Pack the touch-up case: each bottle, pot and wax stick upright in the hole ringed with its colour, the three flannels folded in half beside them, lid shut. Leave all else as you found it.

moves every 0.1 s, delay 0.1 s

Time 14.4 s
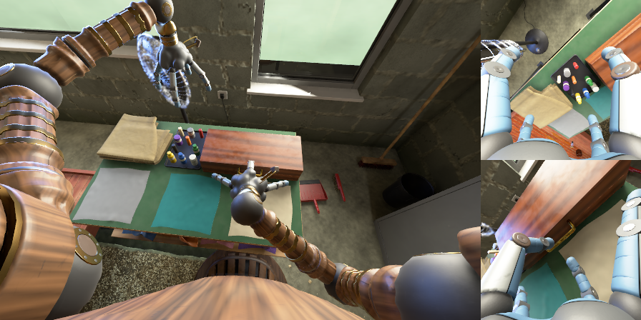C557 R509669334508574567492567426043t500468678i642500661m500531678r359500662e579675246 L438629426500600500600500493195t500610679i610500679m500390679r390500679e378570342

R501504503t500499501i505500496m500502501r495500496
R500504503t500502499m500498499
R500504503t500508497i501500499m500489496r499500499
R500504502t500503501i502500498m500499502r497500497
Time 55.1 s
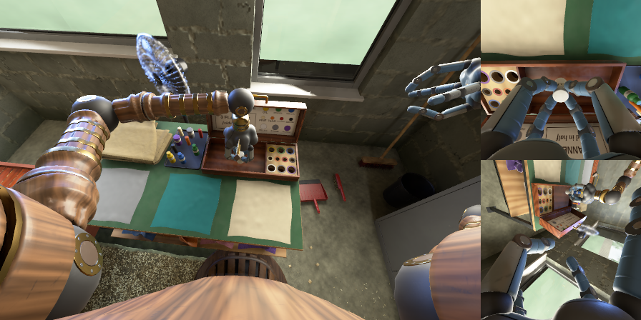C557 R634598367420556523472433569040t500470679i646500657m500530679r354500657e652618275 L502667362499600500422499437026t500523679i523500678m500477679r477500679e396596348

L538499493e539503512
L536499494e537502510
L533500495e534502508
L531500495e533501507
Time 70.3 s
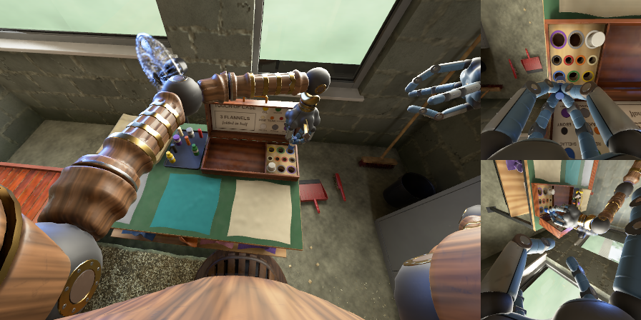C557 R634598367420556523472433569040t500470679i646500657m500530679r354500657e651617275 L560664382500600499422499437012t500515679i518500680m500483680r485500678e459587357

L499506498
hold
hold
hold
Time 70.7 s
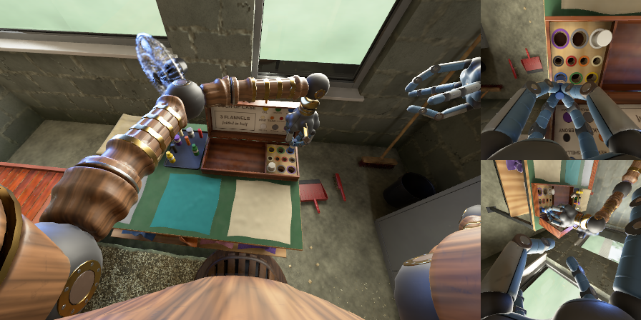C557 R634597367420556523472433569040t500470679i646500657m500530679r354500657e651618275 L561668381500600500422500437012t500515679i518500680m500483680r485500678e459590356

hold
hold
L498501500
L499503501
L499504501500499500500
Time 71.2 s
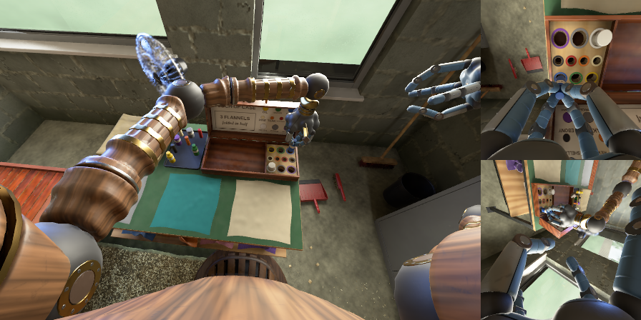C557 R634598367420556523472433569040t500470679i646500657m500530679r354500657e651618275 L561668382500600500422500437012t500515679i518500680m500483680r485500678e459590356

L499504500
L499504499
L499505499
L499505499
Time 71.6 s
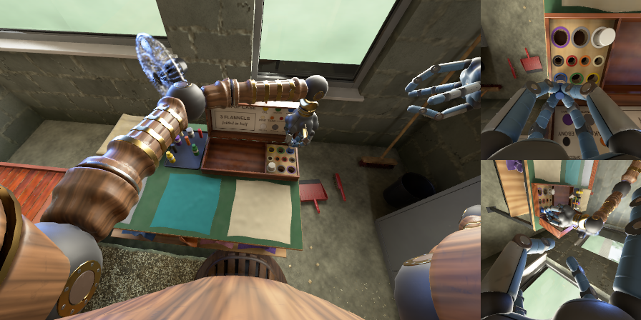C557 R634598367420556523472433569040t500470679i646500657m500530679r354500657e651618275 L561671382500600500423500436012t500515679i518500680m500483680r485500678e460591356

L499504499
L499504499
L499505499
L498505499e505500499
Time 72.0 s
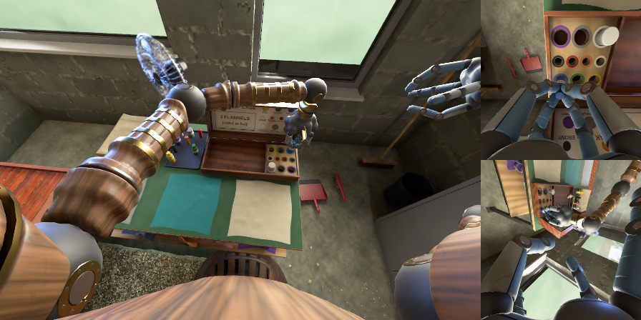C557 R634598367420556523472433569040t500470679i646500657m500530679r354500657e651618275 L561673382500600500423500436012t500515679i518500680m500483680r485500678e460592355

L498504499
L499503499
L499504498
L499504499t501490495i485500492r510500494
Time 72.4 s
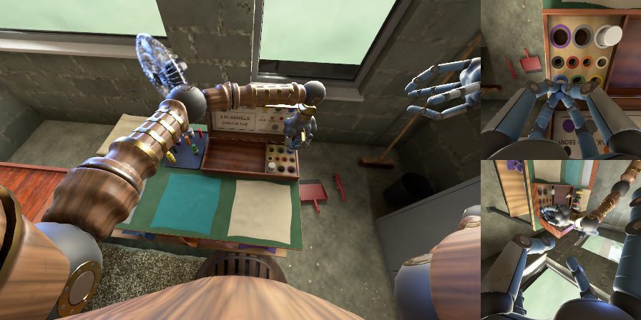C557 R634598367420556523472433569040t500470679i646500657m500530679r354500657e651618275 L561676382500600500423500436012t500515679i518500680m500483680r485500678e460593355

L499504499
L499504499
L499505499
L499505499
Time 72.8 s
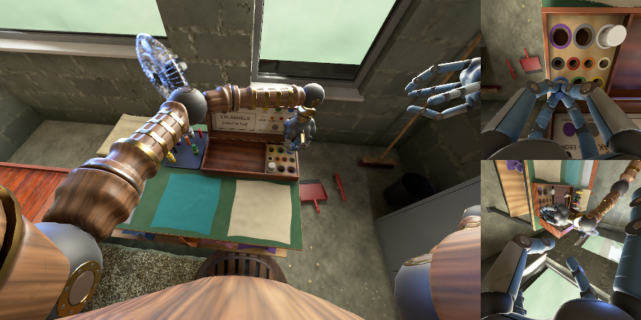C557 R634598367420556523472433569040t500470679i646500657m500530679r354500657e651618275 L561678382500600500423500436012t500515680i517500680m500483680r485500678e460594355

L498504499
hold
hold
L499501499
hold
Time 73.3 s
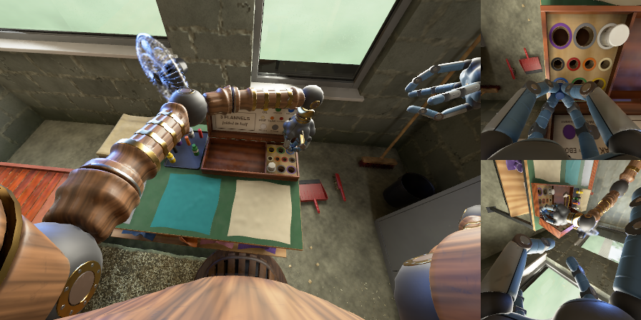C557 R634598367420556523472433569040t500470679i646500657m500530679r354500657e652618275 L561679382500600500423500436012t500515680i517500679m500483680r485500678e461595355

L499499499
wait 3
Lt501492496i487500493m501512494r508500496
Lt500497498i495500497m501505497r503500498
Lt500501500i501500500m500499500r499500500
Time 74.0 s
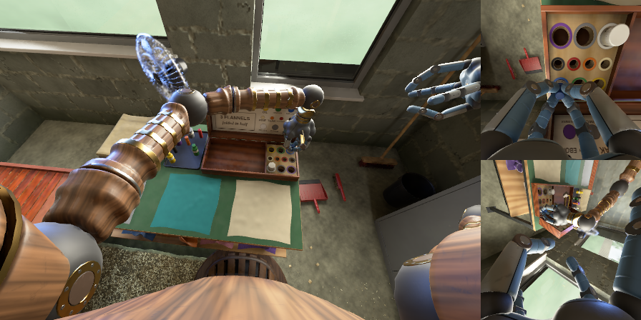C557 R634598367420556523472433569040t500470679i646500657m500530679r354500657e651618275 L561679382500600500423500436012t500515680i517500679m500483680r485500678e461595354

Lt500501500i501500500m500499500r499500500
Lt500502500i502500500m500498500r498500500
Lt500502500i502500500m500498500r498500500
Lt500505500i504500500m500496500r496500500
Lt500506499i504500499m500495499r495500500
Lt500504499i502500499m500498499
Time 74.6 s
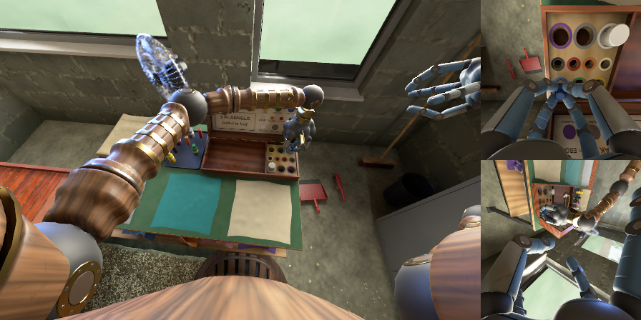C557 R634598367420556523472433569040t500470679i646500657m500530679r354500657e651618275 L561679382500600500423500436021t500520680i521500680m500479680r481500679e461595354

hold
hold
hold
L499493499
L498488499
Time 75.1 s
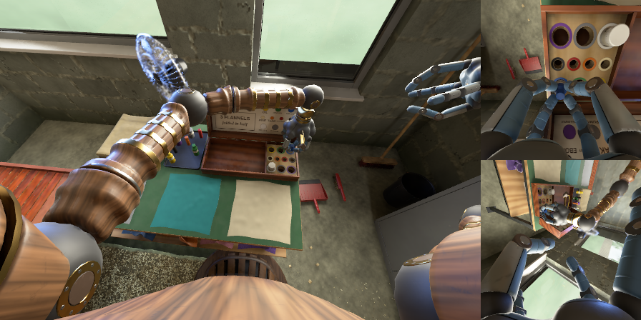C557 R634598367420556523472433569040t500470679i646500657m500530679r354500657e651618275 L561679382500600500423500436025t500523679i523500679m500477679r478500679e461595354

L498484498
L496484496
L487485489
L478487484e478496504
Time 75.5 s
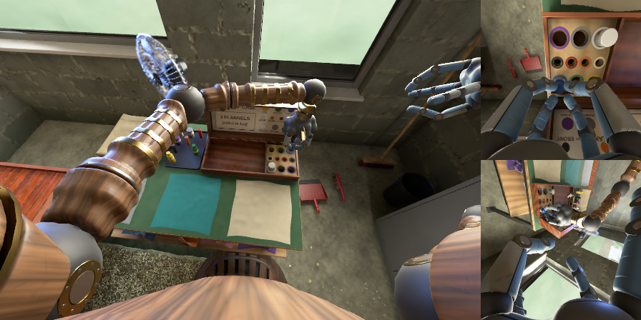C557 R634598367420556523472433569040t500470679i646500657m500530679r354500657e651618275 L560673381500600500423500436025t500523679i523500679m500477679r478500679e459593355

L472491488e474497504
L469495495e475499503
L466498499
L463498501t500501500i501500500m500499500r499500500
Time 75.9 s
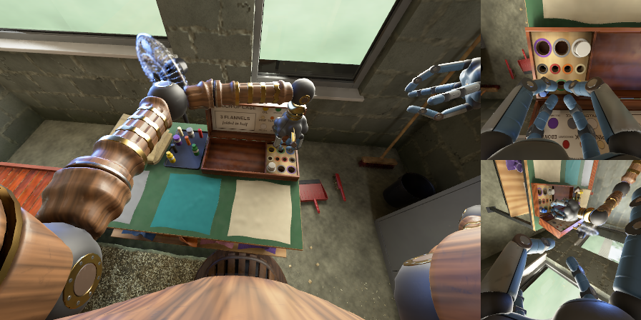C557 R634598367420556523472433569040t500470679i646500657m500530679r354500657e652618275 L548669378500600500423501436025t500523679i523500679m500477679r478500679e446592357

L459499502
L456498503e463499498
L453498503e461497497
L451498503t500501500i501500500m500499500r499500500e460498495
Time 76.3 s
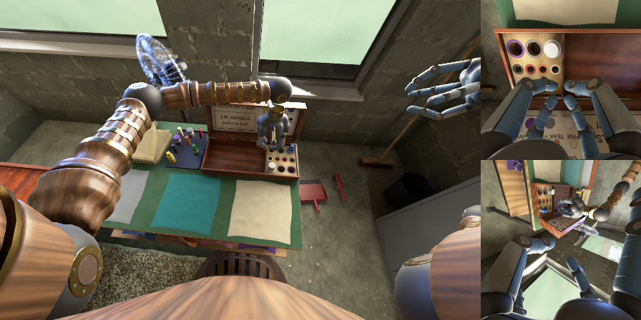C557 R634598367420556523472433569040t500470679i646500657m500530679r354500657e652618275 L529669379500600500423500436027t500523679i524500679m500477679r477500679e429593357

L450499502e459500492
L450499502t500501500m500499500r498500500e459500490
L449499503r499500500e459500488
L449499503e460497487
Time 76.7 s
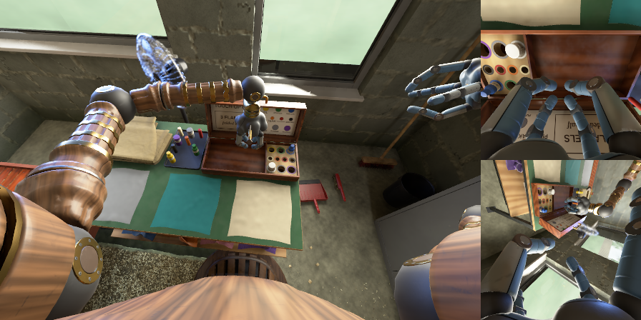C557 R634598367420556523472433569040t500470679i646500657m500530679r354500657e652618275 L508669380501600500423501436029t500524679i524500679m500476679r476500679e409592353

L450500502500501500500
L451500502
L451500502
L452500502e468495483
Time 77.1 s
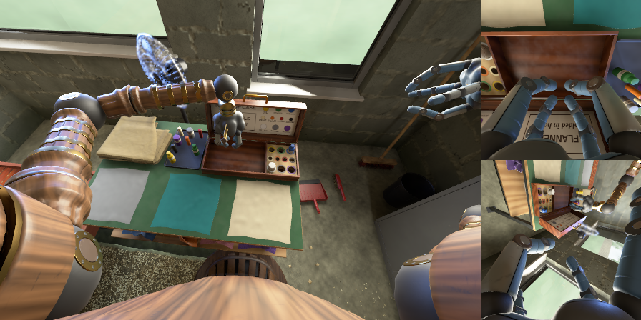C557 R634598367420556523472433569040t500470679i646500657m500530679r354500657e652618275 L486668382501600500422501437029t500524679i524500679m500476679r475500679e389592345

L453500502e470493483
L454500502e471496481
L457500501e474497481
L460500501e478496483
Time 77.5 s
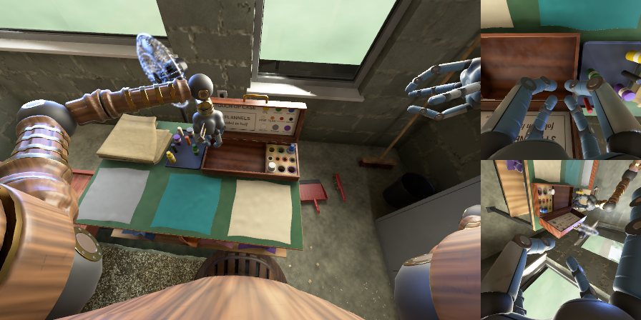C557 R634598367420556523472433569040t500470679i646500657m500530679r354500657e652618275 L465669383501600500422501437029t500524679i524500679m500476679r475500679e374590336

L464501501
L467502501
L470507501
L473513500
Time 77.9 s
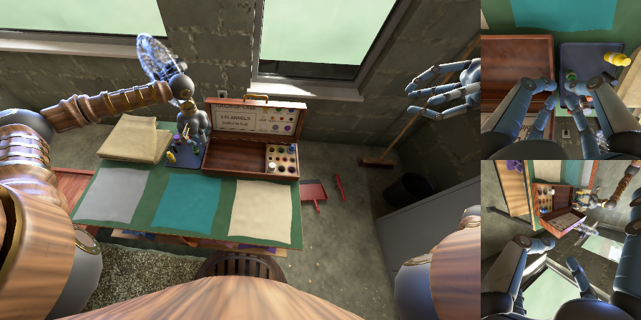C557 R635598368420556523472433569040t500470679i646500657m500530679r354500657e652618275 L450670384501600500422501437029t500524679i524500679m500476679r475500679e363589328

L483516500e496505494
L493517500e502505500
L499516499
L500514499
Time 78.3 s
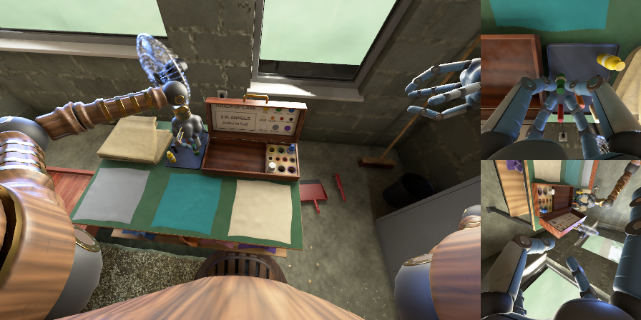C557 R635598368420556523472433569040t500470679i646500657m500530679r354500657e652618275 L444677385501600500422500437029t500524679i524500679m500476679r475500679e360592323

L499508499
hold
hold
hold
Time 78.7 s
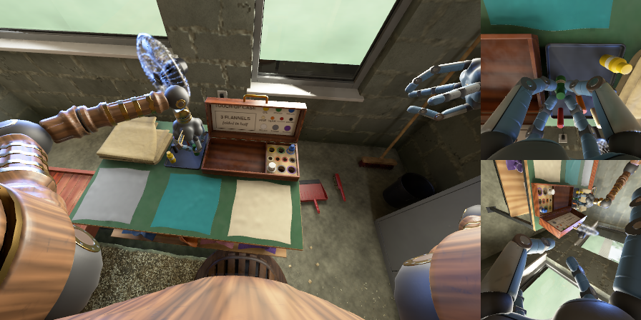C557 R634598368420556523472433569040t500470679i646500657m500530679r354500657e652618275 L444680384500600500422500437029t500524679i524500679m500476679r475500679e361594323

Lt500497500i497500500m500503500r502500500
Lt500495500i495500500m500505500r504500500
Lt500495500m500505500r504500500
Lt500495500i495500500m500506500r505500500
Lt500495500i495500500m500506500r505500500
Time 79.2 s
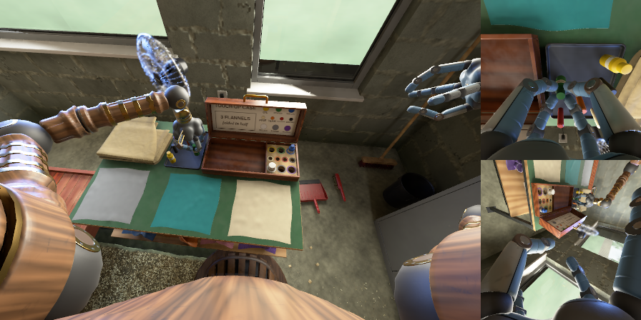C557 R635598368420556523472433569040t500470679i646500657m500530679r354500657e652618275 L444680384500600500422500437021t500520679i521500679m500479679r478500679e361594323

Lt500495500i495500500m500506500r505500500
Lt500500499i499500500m500501499r505500500
Lt500501499r503500500
Lt500495497i493500496m500507496r505500497
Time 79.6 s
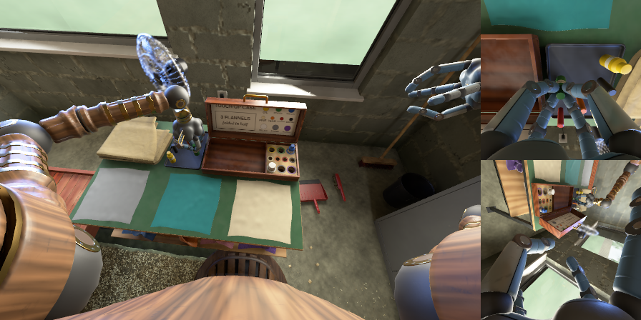C557 R635598368420556523472433569040t500470679i646500657m500530679r354500657e652618275 L444680384500600500422500437015t500518680i518500680m500482680r483500679e361594323

Lt500492497i489500495m500511496r507500496
Li489500495m500511495r508500495
Lt500493497
Li490500495m500511495r509500495
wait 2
L499494500
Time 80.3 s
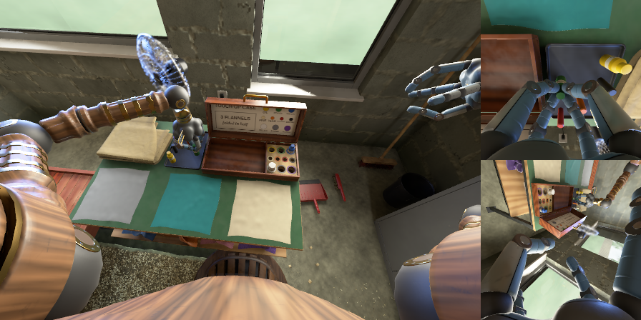C557 R635598368420556523472433569040t500470679i646500657m500530679r354500657e652618275 L444680384500600500422500437013t500517679i517500679m500484679r484500679e361594323

L499487500500499500500
L499482499
L499479499
L503477499500500501500e503486508
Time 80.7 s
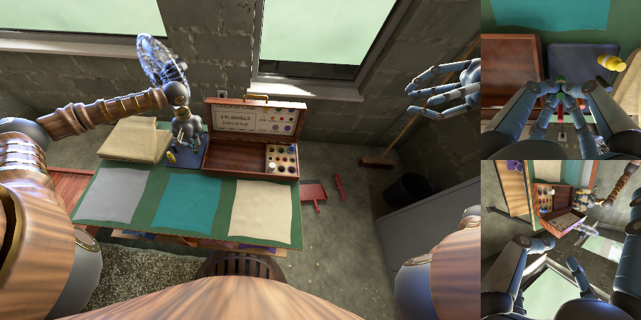C557 R635598368420556523472433569040t500470679i646500657m500530679r354500657e652618275 L444675384500600500423500436013t500517679i517500679m500484680r484500679e360592323

L509478499e506486511
L519483499t500492496m501511494r508499496e512492515
L527489500e518497519
L534495500e524501522
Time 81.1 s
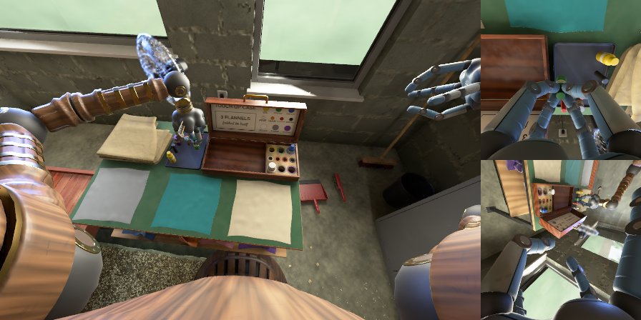C557 R635598368420556523472433569040t500470679i646500657m500530679r354500657e652618275 L449666384500600500423500436013t500517679i517500679m500484680r484500679e362587327

L537499500e526503522
L539500500e530504523
L541499499e532504523
L542499499e534502523
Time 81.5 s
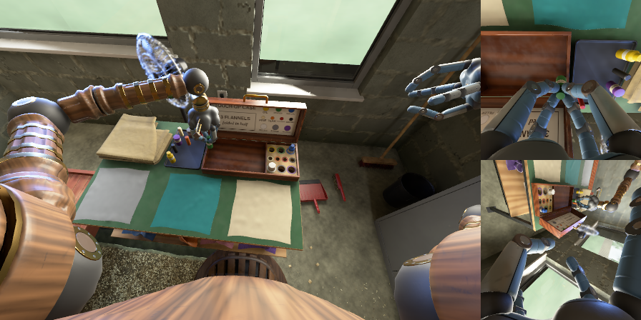C557 R634598368420556523472433569040t500470679i646500657m500530679r354500657e652618275 L466665385499600500423499436013t500516679i517500679m500484680r484500679e373588337

L543500500e536503522
L544499500e536503520
L544499500e538503519
L544500500e540502518
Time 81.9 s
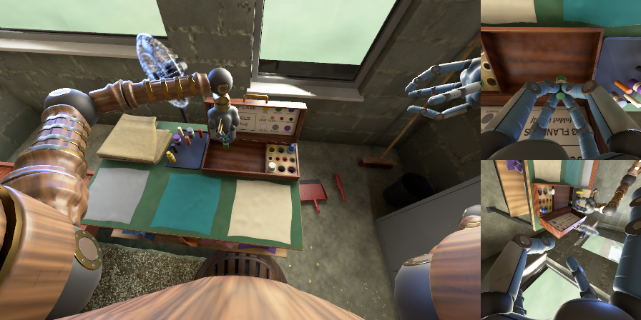C557 R634598367420556523472433569040t500470679i646500657m500530679r354500657e652617275 L485665385499600500423499436013t500516679i517500679m500484680r484500679e389588346

L544500499e540502516
L543499499m500513493e540502514
L542499499t500491495i489500494e540502512
L542499499m500514492r509499495e542500511
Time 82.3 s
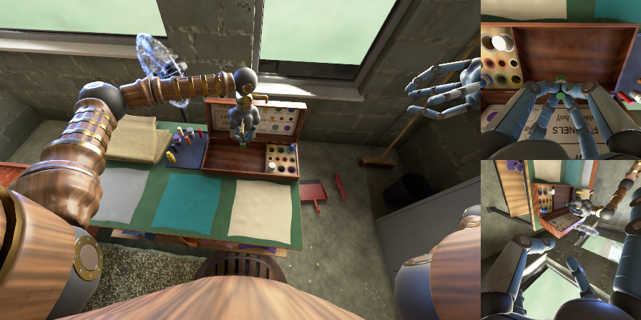C557 R634598367420556523472433569040t500470679i646500657m500530679r354500657e652617275 L505665385499600500423499436012t500516679i517500679m500484680r484500679e406589353

L541499499i488500494e541500509
L539499499t499490495i488500493m500515491r510499494e539501507
L537500498e538501505
L535499498e537499504
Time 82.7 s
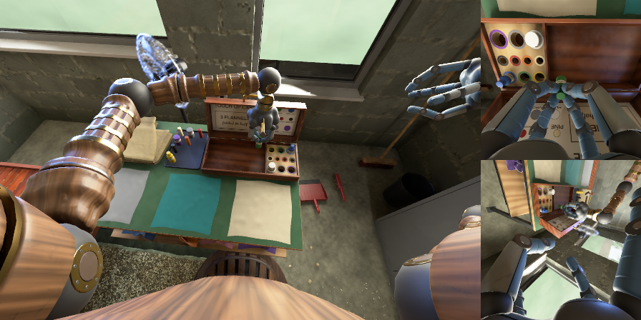C557 R634598367420556523472433569040t500470679i646500657m500530679r354500657e652618275 L524665385499600499423499436012t500516679i517500679m499484679r484500679e424589357

L533499497t499490495r509499495e534500502
L529499497e531500501
L526500498e528500500
L522502499e525502499
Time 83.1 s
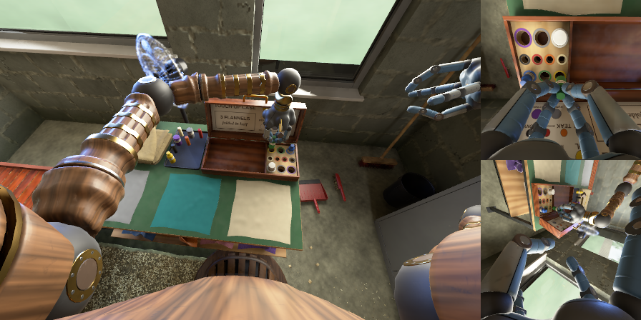C557 R634598367420556523472433569040t500470679i646500657m500530679r354500657e652618274 L539665384499600500423499436012t500516679i517500679m499484679r484500679e438589358

L519504499e524501499
L515505498
L511505498
L505503499
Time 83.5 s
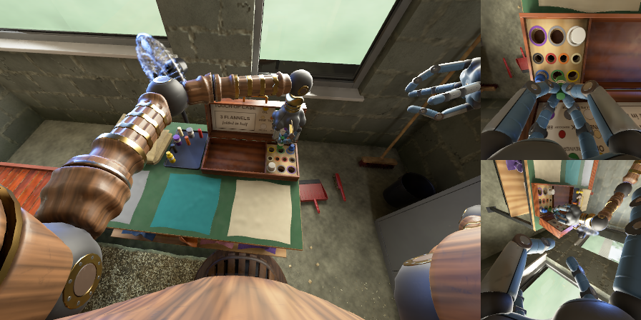C557 R634598367420556523472433569040t500470679i646500657m500530679r354500657e651618275 L548667384499600500423499436012t500516679i517500679m499484679r484500679e447589358

hold
hold
hold
hold
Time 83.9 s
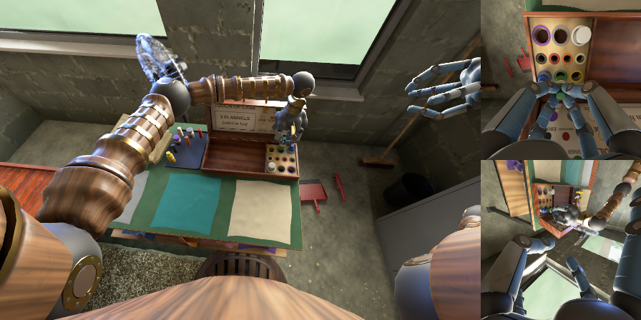C557 R634598367420556523472433569040t500470679i646500657m500530679r354500657e652618275 L550668384499600500423499436012t500516679i517500679m499484679r484500679e449589358

L499501498500500499500
L499503497
L499504497
L499504498t499490494i489501494m501516491r508499496
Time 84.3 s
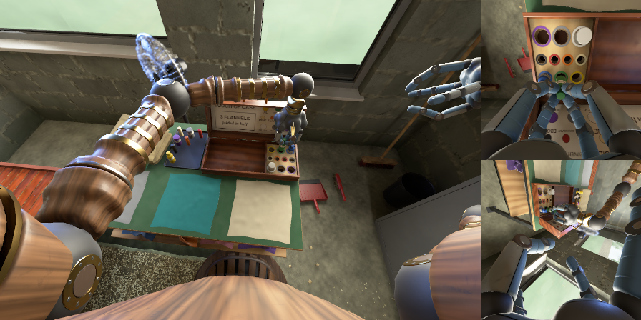C557 R634598367420556523472433569040t500470679i646500657m500530679r354500657e652618274 L550669384500600500423500436012t500516679i517500679m499484679r484500679e448590357

L499504498
L499505499
L499505499
L499504499t499490495
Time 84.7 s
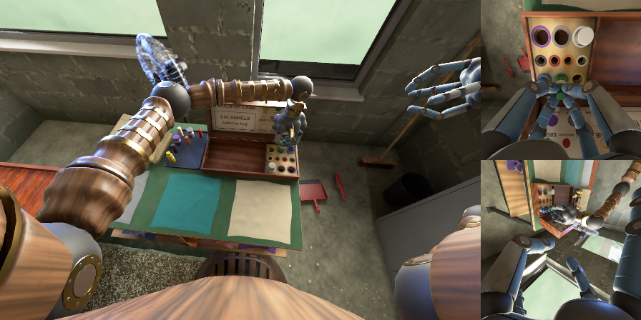C557 R634598367420556523472433569040t500470679i646500657m500530679r354500657e652618275 L550672384500600500423500436012t500516679i517500679m499484679r484500679e448592357

L499504499t499490495
L499505499t499490495
L498505499t499489494
L498504499t499489495
